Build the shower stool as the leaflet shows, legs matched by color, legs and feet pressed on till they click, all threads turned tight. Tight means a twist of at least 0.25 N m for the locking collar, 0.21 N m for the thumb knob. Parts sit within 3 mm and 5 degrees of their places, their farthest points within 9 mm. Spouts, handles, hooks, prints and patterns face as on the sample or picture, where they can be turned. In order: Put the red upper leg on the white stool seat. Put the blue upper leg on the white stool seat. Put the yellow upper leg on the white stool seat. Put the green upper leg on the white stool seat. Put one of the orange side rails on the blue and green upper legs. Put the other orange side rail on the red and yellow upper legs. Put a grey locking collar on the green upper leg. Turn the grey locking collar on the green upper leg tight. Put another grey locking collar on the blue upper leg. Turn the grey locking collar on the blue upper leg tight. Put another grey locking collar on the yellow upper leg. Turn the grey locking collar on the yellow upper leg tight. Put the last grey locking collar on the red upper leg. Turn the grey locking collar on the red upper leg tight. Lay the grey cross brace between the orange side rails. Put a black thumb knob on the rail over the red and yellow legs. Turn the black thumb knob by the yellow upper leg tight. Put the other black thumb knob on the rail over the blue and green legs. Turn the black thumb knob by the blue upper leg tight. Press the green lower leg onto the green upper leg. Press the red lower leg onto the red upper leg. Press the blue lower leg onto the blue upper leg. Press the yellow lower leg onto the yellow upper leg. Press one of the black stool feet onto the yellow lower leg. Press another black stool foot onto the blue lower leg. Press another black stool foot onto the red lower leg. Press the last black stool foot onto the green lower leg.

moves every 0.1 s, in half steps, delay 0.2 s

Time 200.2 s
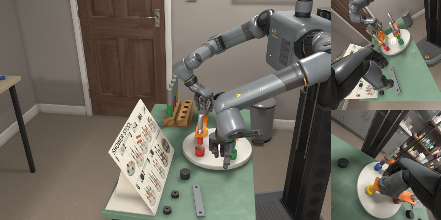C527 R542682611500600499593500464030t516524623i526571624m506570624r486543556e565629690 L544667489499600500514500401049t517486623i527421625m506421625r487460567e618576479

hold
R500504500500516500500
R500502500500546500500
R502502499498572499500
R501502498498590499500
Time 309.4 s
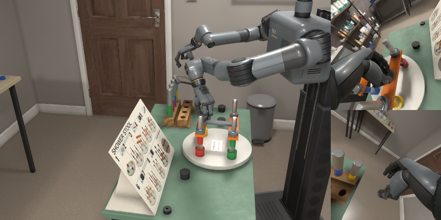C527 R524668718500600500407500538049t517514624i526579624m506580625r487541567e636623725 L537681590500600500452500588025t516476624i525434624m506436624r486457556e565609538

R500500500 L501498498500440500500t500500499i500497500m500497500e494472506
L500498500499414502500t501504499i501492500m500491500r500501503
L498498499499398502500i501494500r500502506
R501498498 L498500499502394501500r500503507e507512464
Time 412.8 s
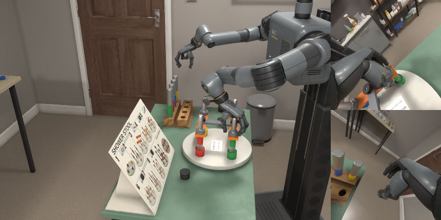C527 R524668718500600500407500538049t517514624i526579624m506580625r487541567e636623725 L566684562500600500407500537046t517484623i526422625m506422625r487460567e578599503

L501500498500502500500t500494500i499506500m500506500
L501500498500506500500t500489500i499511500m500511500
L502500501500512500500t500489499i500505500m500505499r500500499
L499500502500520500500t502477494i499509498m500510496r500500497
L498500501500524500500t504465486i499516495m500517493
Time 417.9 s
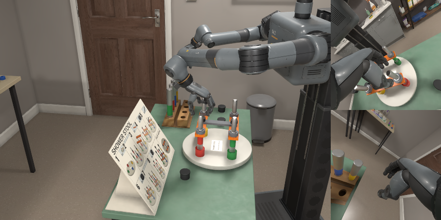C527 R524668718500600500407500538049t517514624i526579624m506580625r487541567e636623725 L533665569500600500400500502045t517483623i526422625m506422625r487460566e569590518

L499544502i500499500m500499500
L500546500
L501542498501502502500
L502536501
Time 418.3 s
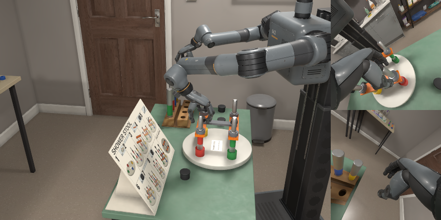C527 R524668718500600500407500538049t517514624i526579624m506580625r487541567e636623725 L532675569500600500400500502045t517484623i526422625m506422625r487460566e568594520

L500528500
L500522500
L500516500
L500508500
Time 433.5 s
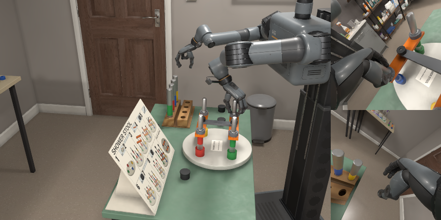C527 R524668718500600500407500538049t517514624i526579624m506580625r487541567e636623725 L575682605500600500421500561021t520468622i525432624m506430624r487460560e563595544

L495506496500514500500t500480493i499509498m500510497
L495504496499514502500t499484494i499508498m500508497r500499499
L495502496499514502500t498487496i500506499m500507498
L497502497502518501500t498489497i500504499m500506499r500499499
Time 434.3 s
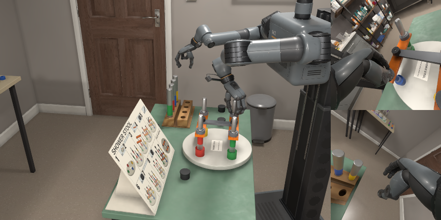C527 R524668718500600500407500538049t517514624i526579624m506580625r487541567e636623725 L574682604500600500438500579020t520469622i525435623m506430624r486457556e562595548

L500502500499534502500t498487496i500503500m500508498
L502502501502534501500i500503499
L502502501502534499500t497488496
L502502501500534500500
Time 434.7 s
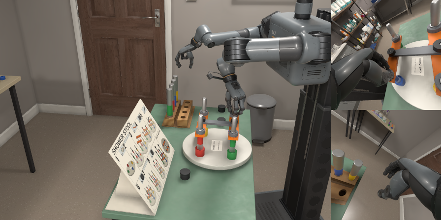C527 R524668718500600500407500538049t517514624i526579624m506580625r487541567e636623725 L574682604500600499458500591019t522469622i525436623m506430624r486457556e562594551

L504502501500534500500
L506500502500534500500
L506500502502532501500t496490496i500499500m500505498
L508502500502532499500t495492497
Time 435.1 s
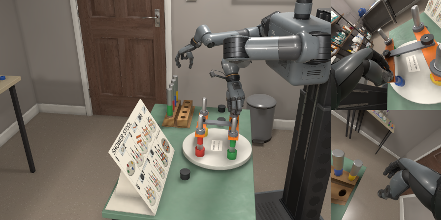C527 R524668718500600500407500538049t517514624i526579624m506580625r487541567e636623725 L573682604500600499482501598016t523468622i525438622m506431623r486457556e563593554

L508502500501534498500
L508502500501534498500
L508502500501534498500t494492497
L511502499501526498500t494492497i500501500
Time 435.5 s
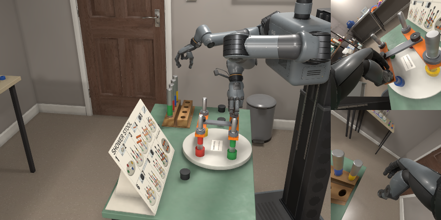C527 R524668718500600500407500538049t517514624i526579624m506580625r487541567e636623725 L573682605499600500505500600015t525466621i525437622m506431623r486457556e563591555

L511502499500514500500t494491497m500506499
Lt494491497
Li500501500
Lt494492497
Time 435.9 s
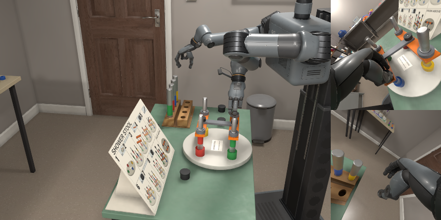C527 R524668718500600500407500538049t517514624i526579624m506580625r487541567e636623725 L573682605499600499520501598014t525465621i525438622m506431623r486457556e563589556

L504500499500500500500t495495498i500499500m500504499r500500501
L507500498501500498500t494504501i501493502m500499501r500502503
L509500499t492515502i501487502m500494501r500502506
L511498499503502497500t492518503i501487502m500491502r500502509
L509498499502486499500t493517501r500500508
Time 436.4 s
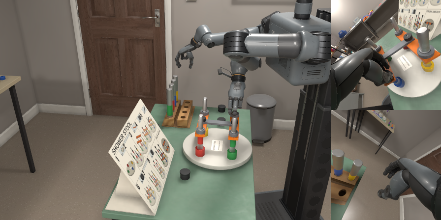C527 R524668718500600500407500538049t517514624i526579624m506580625r487541567e636623725 L573682605499600499519501598017t524466622i525434624m506431623r487459558e563589557

L501500498502458501500t497509500
L499500498500432500500t500503500m500499500
L499500498500414500500t501500500
L500500500500408500500t501499500e499520470
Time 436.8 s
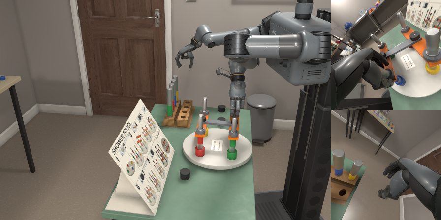C527 R524668718500600500407500538049t517514624i526579624m506580625r487541567e636623725 L575682604499600500499500600045t516485623i526424625m506423625r487459567e563591555

L501500498500406500500t500499500
L502500499500412500500
L501500498500422500500
L501500498501446498500e503506463
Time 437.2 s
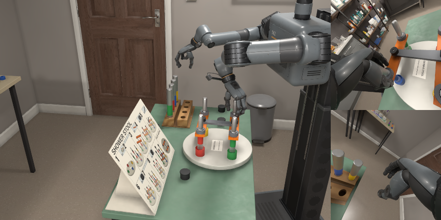C527 R524668718500600500407500538049t517514624i526579624m506580625r487541567e636624725 L574682604499600500435500576044t517484623i526424625m506423625r487459567e562596548

L501500498501476498500
hold
hold
L502502501500504500500t500494500i499505500m500506500
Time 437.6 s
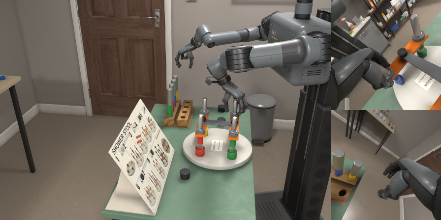C527 R524668718500600500407500538049t517514624i526579624m506580625r487541567e636623725 L574682604500600500414500551044t517484624i526424625m506423625r487459567e563598541

L502508501500508500500t500489500m500511500
L502510501500512500500t500494500i499506500m500506500
L501508502501518502500t500496500i499506500m500499500
L499504502501526502500t500495499i500504499m500505499r500500499
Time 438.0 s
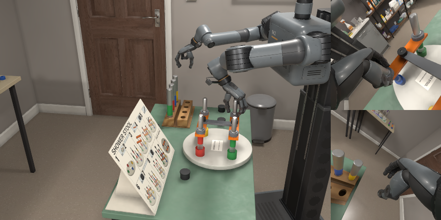C527 R524668718500600500407500538049t517514624i526579624m506580625r487541567e636623725 L575683604501600500416501555032t517477624i526428625m506427625r487459567e563598542

L498502501500530500500t500494499i500503499m500505499r500500498
L498502501500532500500t500493499i500504499m500507499
L498500501499534502500r500500498
L498500501499536502500t498495499r500500498
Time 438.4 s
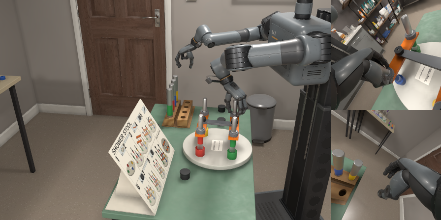C527 R524668718500600500407500538049t517514624i526579624m506580625r487541567e636623725 L575683604500600500428500569030t518475623i526430625m506428625r487459566e563598545

L498502501500536500500m500505499
L498502501500534500500
L498502501500534500500t496496499
L498502499500536500500
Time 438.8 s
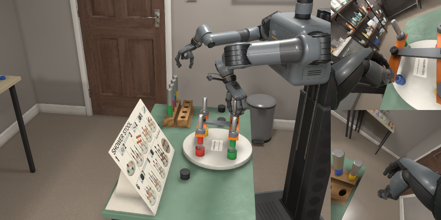C527 R524668718500600500407500538049t517514624i526579624m506580625r487541567e636623725 L575682604500600500447500585027t519474623i526430625m506429625r487459564e563597549

L498502499500536500500t496497499
L498502501500534500500t499497499
L498504501500534500500t499496499i500503499m500505498
L498502501499536502500t500496499r500500499
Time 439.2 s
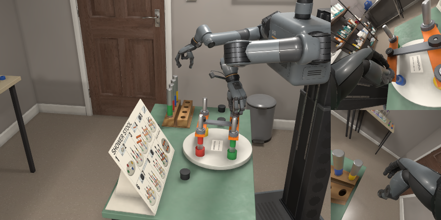C527 R524668718500600500407500538049t517514624i526579624m506580625r487541567e636623725 L575682604500600500470500595025t517472623i525432624m506430625r487459564e563596551

L498502501499536502500t500495499i500503500m500505499
L498502501500534500500t500495499i500502500m500505499r500500499
L499502502500534500500t500494499i500502500m500506499r500500499
L500502500500528500500t499493498r500500498
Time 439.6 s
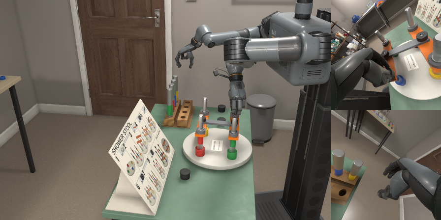C527 R524668718500600500407500538049t517514624i526579624m506580625r487541567e636623725 L575682605500600500495500600020t518470622i525435624m506431624r487459563e563594554

Lt499492498i500502499m500507498r500499498
Lt499491498r500499498
Lt499490497i500503499m500508497r500499498
Lt499491498i500502500m500507498r500499497
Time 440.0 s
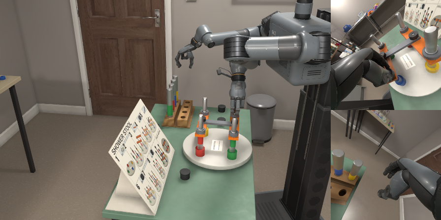C527 R524668718500600500407500538049t517514624i526579624m506580625r487541567e636623725 L575682605500600500509500600020t520470623i525436623m506431625r487458560e563593555

L500500500t498493498i500501500m500506498r500500499
Lt498501500i500495501m500500499r500501503
Lt497511501i501489501m500494500r500502507
L500498500t497514501i501488501m500492500r500502507
L500498500502488501500t498514500
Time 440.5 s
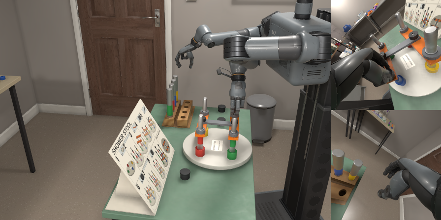C527 R524668718500600500407500538049t517514624i526579624m506580625r487541567e636623725 L575682605500600500509500600020t519470623i525435624m506431625r487458559e563593555

L501498498502464501500t500506500r500500502
L501500498500442500500
L501500498500428500500
L500500500500420500500
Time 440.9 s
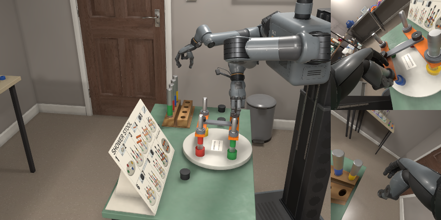C527 R524668718500600500407500538049t517514624i526579624m506580625r487541567e636623725 L575681605500600501497499600044t516484623i526424625m506423625r487460566e563594553

L501500498500420500500e501516469
L501500498500426500500
L501500498500434500500
L501500498500452500500
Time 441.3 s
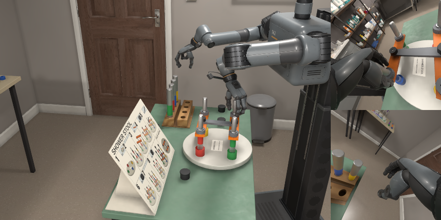C527 R524668718500600500407500538049t517514624i526579624m506580625r487541567e636623725 L575681605500600500443500582044t517484624i526424625m506423625r487460566e563598547

hold
L502500501501496498500
hold
L500500500
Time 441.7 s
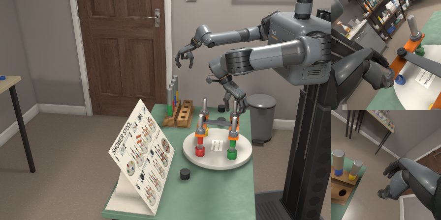C527 R524668718500600500407500538049t517514624i526579624m506580625r487541567e636623725 L575681604499600500418500558044t517484624i526424625m506423625r487460566e563600541

L498504499500504500500t500494500i500505500m500506500
L498510499500508500500m500511500
L500512500500514500500t500494500i499505500m500505500
L500508500499518502500t500496500i499505500m500499500
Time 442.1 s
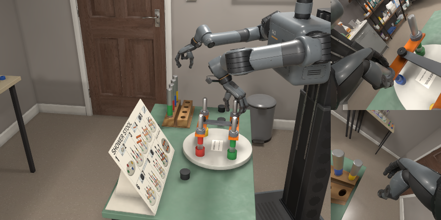C527 R524668718500600500407500538049t517514624i526579624m506580625r487541567e636623725 L575682604500600500419500558042t517483624i526425625m506424625r487460566e563601542

L496504501501524502500t500496500i500501500
L496502501502530501500t500501500i500501500m500501500
L498500501500532500500t501486496i499509498m500510497r500500499
L498500499499534502500t503470490i499518495m500518494r500500497
